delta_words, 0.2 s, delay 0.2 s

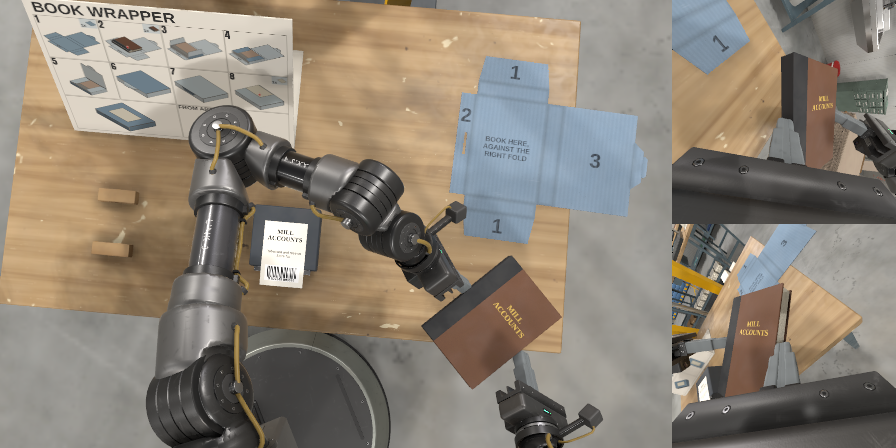R 300 1121 -132, 2 68 74, 76 47 -45, 0. L 204 1121 -7, 61 70 -36, 29 -62 -73, 0. Base. Camera 1270, 0 100 8, 100 0 0

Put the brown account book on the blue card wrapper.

R left 2 up 2 away 2 tipaway 0 open 1 L right 1 up 2 near 2 tipaway 0 B516500520
